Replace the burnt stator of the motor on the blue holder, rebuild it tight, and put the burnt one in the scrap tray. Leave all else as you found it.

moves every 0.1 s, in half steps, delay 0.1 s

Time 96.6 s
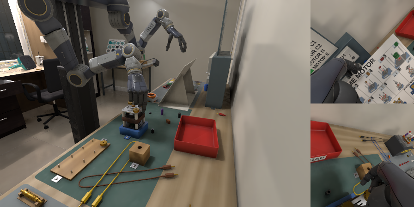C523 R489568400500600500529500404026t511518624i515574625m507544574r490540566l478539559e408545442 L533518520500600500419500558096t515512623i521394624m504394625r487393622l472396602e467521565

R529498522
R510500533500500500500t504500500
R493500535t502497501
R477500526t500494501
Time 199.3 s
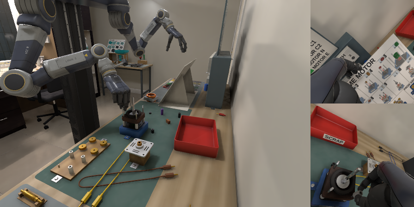C523 R468567402500600500573500432000t515535624i516557626m506544569r490540561l479540555e380542388 L534518520500600500419500558096t515512623i521394624m504394625r487393622l472396602e467521565

R471456467
R449486437500498500500t502511497m500500497r500501498l500501498
R437512423e398464471
R433526422500496500500e388448470
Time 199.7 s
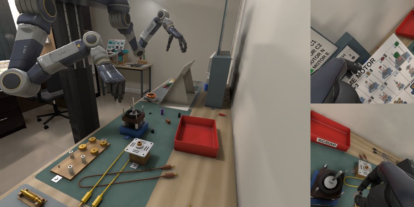C523 R463558396500600500574500432000t515534624i516556626m507544566r490540558l479540553e376540387 L534518520500600500419500558096t515512623i521394624m504394625r487393622l472396602e467521565

R434534424i502488495m500501498r499501499l500501499
R435540427500498500500
R437542429500498500500e407428489
R437542429i502489496r500501499l500501499e422404468
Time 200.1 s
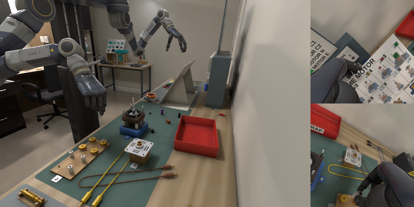C523 R449565379500600500575500434001t515534624i516555626m507545563r490541557l478541551e352529383 L533518520500600500419500558096t515512623i521394624m504394625r487393622l472396602e467521565

R437542427500498500500e438400465
R438542425e448420485
R438542425500498500500
R439540430500496500500
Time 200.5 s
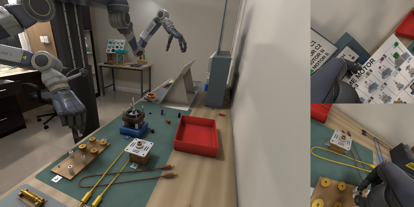C523 R436575363500600500576500435001t515534624i516556626m507545563r490542556l478542551e338509377 L533518520500600500419500558096t515512623i521394624m504394625r487393622l472396602e467521565

R448534439
R458526453
R475516473
Rt502513496r500501499
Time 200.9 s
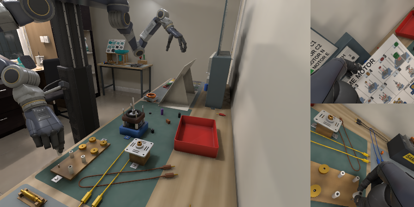C523 R425583349500600500577501437001t515534624i516556626m507545563r490542556l478542551e333500377 L533518520500600500419500558096t515512623i521394624m504394625r487393622l472396602e467521565

hold
hold
R502518501
R503536499
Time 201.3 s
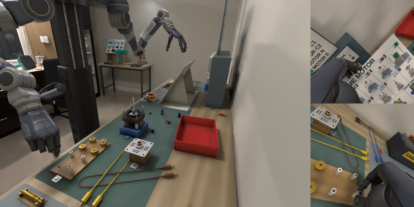C523 R424583348500600500577501437001t515534624i516556626m507545563r490543556l478542550e333500377 L533518520500600500419500558096t515512623i521394624m504394625r487393622l472396602e467521565

R503534499
R500524500
R499520502
R499518502
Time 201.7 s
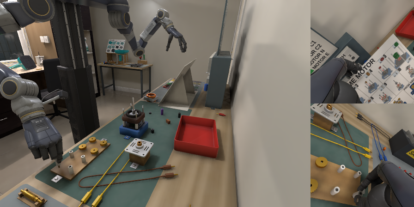C523 R425591348500600500577501437001t515534624i516556626m507545563r490543556l478542550e335506378 L533518520500600500419500558096t515512623i521394624m504394625r487393622l472396602e467521565

hold
R497502501
hold
hold
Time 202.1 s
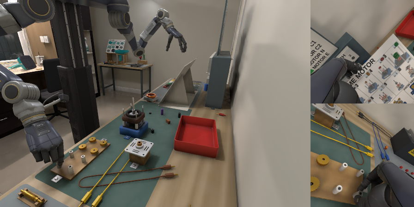C523 R425593348500600500577501437001t515534624i516556626m507545563r490543556l478542550e335507378 L533518520500600500419500558096t515512623i521394624m504394625r487393622l472396602e467521565

hold
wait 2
R498500499
hold
hold
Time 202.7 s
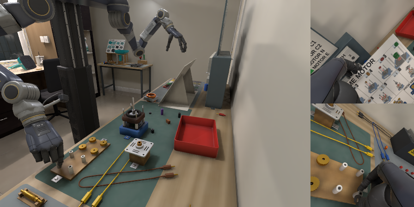C523 R425593348500600500577500437001t515534624i516556626m507545563r490543556l478542550e335507378 L533518520500600500419500558096t515512623i521394624m504394625r487393622l472396602e467521565

R498500499500498500500t501509497i501492497 L484508472497498501500t500497501i500503501m500503500r500504500l500502501
Rt500503499i500497499 L468518441495496503500t500488503i500506502
Rt500499500i500501500 L458524421492496504500t500498501i500502501
R497494501500502500500t500498500i500502500 L454526414490496505500m500501500e501530471
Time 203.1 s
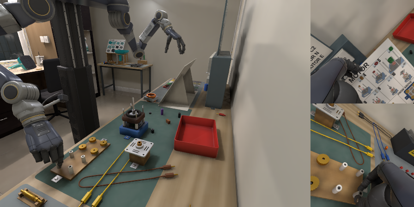C523 R425593347500600500578501437002t515534624i516557626m507545563r490543556l478542550e335506378 L529521512498600498418500557093t515505625i521398626m504396625r488397622l472398603e467523563

R497468501t500497500i500503500 L452526409490496505500e504530470
R499440502t500496500i499504500 L451526411492494506500e505530464
R499432502t500495500i499507500m500498503r500498504l500498504 L453528411490494505500e505530459
R499442502t500498500m500499507r500499503l501497504 L453528411490496505500
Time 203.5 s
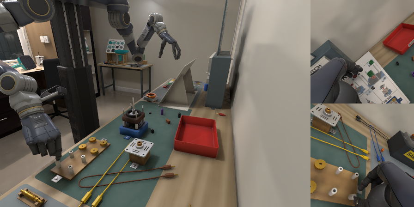C523 R424584347500600500577500437008t515530624i516560626m507545563r490543556l478542551e334502377 L519527491495599491415500553096t515509624i521398626m504397625r488397622l472398603e468530556

R499464502m500500506r500498507l500499504 L453528411490496505500
Ri500501500m500500503r500499504l500500502 L453526411491494503500
Rm500500502l500500502 L453526411491494503500e507526452
Rm500500502r500500502 L453528411490496505500e509522452
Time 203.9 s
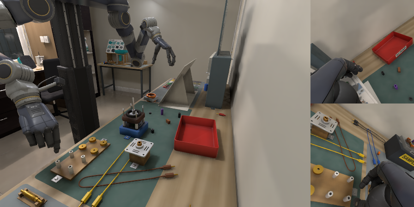C523 R425578347499600500577501437011t515528624i515565626m507543569r490540562l478540555e332496375 L510533471492598483413501550096t515509624i521398626m504397625r488397622l472398603e469537546

Rm500500502r500500502l500500502 L452528413490496505500e506522449
Rm500500502r500500502 L452528413490494505500e503522446
Rm500500502r500500502l500500502 L454528414490494505500e497520444
Rm499500502r500500502 L455528412487494506500e493520445
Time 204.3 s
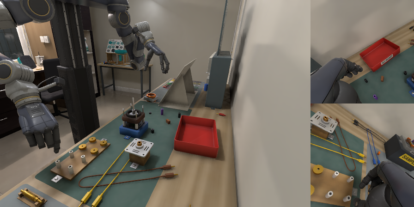C523 R424578347499600500577501437011t515528624i515565626m507543572r490540564l478540557e332496375 L500539451489596476411501546096t515509624i521398626m504397625r488397622l472398603e471542535

Rm499500502l501500501 L453526411490494505500e496518442
L453526411492496504500e503512440
Rl501500501 L453528411492496504500e510506442
Rl500499501 L455528412491496503500e518502445
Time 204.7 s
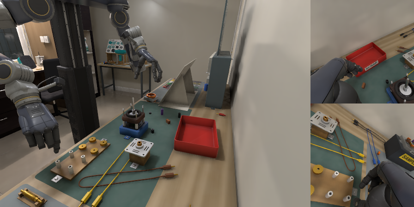C523 R424578347500600500577501437011t515528624i515565626m506543574r490540566l479540559e333496376 L488546428486594469409500542096t515509624i521398626m504397625r488397622l472398603e472546519

R499498502 L455526412490496505500e525498443
L456530416490494505500e524494445
L463542431491496503500e507498465
L477554455493498502500e489504488
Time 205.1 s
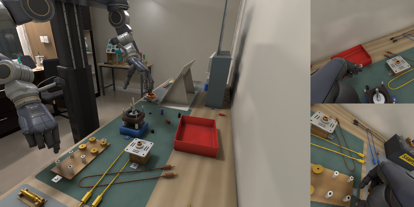C523 R424578347499600500577501437011t515528624i515565626m506543574r490540566l478539560e332496375 L480553411484592463408500540096t515509624i521398626m504397625r488397622l472398603e476545509

L488564479
L497568497
L501570504
L501570504e458510526
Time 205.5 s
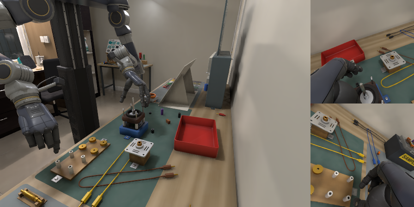C523 R424578347500600500577501437011t515528624i515565626m506543574r490540566l478539560e332496375 L478567406484591461408500539096t515509624i521398626m504397625r488397622l472398603e470547510

L501564503
L501556503
L499532502
L499510504
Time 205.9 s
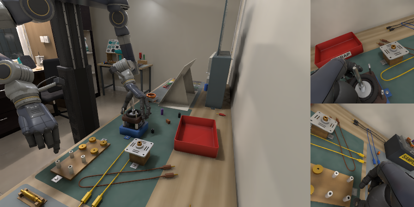C523 R424578347500600500577501437011t515528624i515565626m506543574r490540566l478539560e332496375 L478580406484591461408500539096t515509624i521398626m504397625r488397622l472398603e462549515

hold
hold
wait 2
L503498505
R501498503
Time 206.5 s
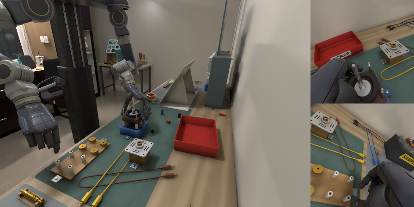C523 R424578347500600500577501437011t515528624i515565626m506543574r490540566l478539560e332496375 L478581406484591461408500539096t515509624i521398626m504397625r488397622l472398603e461549515

L503498505
hold
R499498504
hold
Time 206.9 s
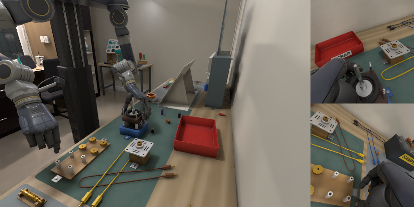C523 R425578347500600500577501437011t515528624i515565626m506543574r490540566l478539560e333496375 L478580407484591461408500539096t515509624i521398626m504397625r488397622l472398603e462549515

L499500504t500492501i500504500m500507500r500507500l500502502
L499500504500498500500t500487501i500509500m500512500r500512500l500507503
Lt500488500m500512500r500512500
Lt500496499i500505498m500505500r500505500l500505502
L499498502500502500500t500499500i500496499m500501500l500502501
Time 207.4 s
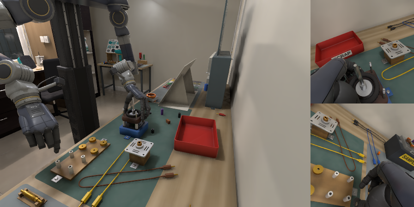C523 R424578347500600500577501437011t515528624i515565626m506543574r490540566l478539560e332496376 L478581407484591461408500538076t515498625i521407626m504407625r488408622l472406607e461549515

Lt500481501i500505502m500505500r500502500
Lt502463497i499514502m500509499r500505500
Lt503456493i499520501m500512499r500506500
L501500503t502458493m500513499r501507500
